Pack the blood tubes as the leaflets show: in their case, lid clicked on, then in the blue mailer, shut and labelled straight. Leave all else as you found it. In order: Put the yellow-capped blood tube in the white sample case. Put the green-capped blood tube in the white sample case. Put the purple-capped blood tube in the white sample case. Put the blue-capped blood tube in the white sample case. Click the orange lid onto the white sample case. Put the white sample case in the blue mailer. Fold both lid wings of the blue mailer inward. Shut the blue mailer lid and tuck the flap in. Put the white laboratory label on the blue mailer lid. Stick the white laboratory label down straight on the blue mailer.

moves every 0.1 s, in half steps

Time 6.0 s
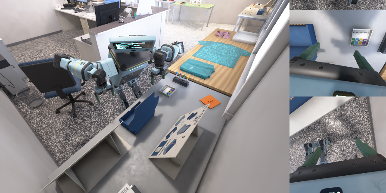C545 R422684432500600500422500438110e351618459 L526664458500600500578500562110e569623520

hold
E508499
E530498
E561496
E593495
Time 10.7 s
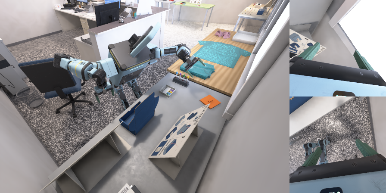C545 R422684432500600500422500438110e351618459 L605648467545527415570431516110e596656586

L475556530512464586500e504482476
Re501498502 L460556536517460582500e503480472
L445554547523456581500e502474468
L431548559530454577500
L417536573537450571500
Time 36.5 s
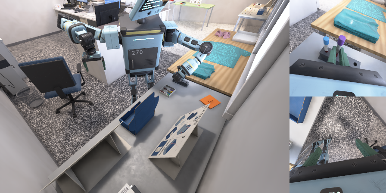C545 R411632454500600500402500480110e357570509 L588697523534550579592501460011e622619506

L481462471501510537500
L468490451499518561500
L459508440494524576500e504492504
L456514440488530579500
L458516449483538579500
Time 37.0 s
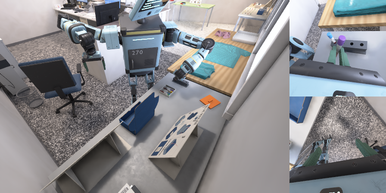C545 R411632454500600500402500480110e357570509 L579692510515568572568546443011e625615508

L461518457478544577500
L463518466476548574500
L464516470473550571500e514502527
L464518473470550568500e513502529
L466518474468552565500
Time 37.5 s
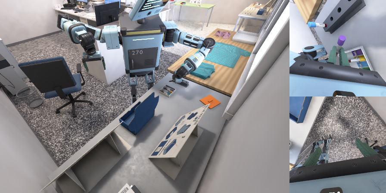C545 R411632454500600500402500480110e357570509 L569697501490584553496552415011e628616515

L466522474465554562500
L466526474463554561500
L469534475462550556500
L474538478464542547500
L486526488478524526500
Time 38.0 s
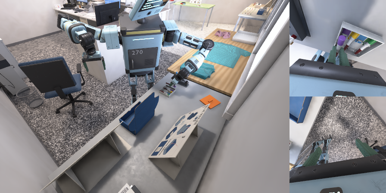C545 R411632454500600500402500480110e357570509 L561704494466587536441510420011e630622522

L494508497493508510500
hold
hold
L500518500e495502488
L499534499
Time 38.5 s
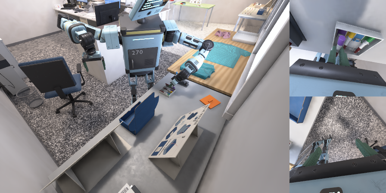C545 R411632454500600500402500480110e357570509 L559707493462586533435500424011e630623522

L499534499
L500528500
L500524500
L500522500
L500510497499500499500
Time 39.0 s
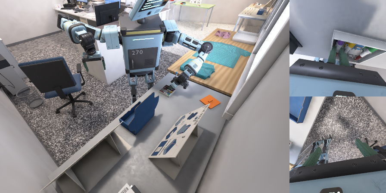C545 R411632454500600500402500480110e357570509 L559714493462586533435500424011e628626520

L501506499500500500510
L499504499500500500506
hold
hold
hold
hold
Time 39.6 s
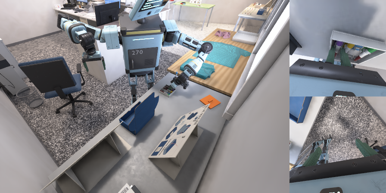C545 R411632454500600500402500480110e357570509 L559715493462587532435500424017e628627519

hold
L500482500
L500460500
L503444500503498497500
L505442506509492489500
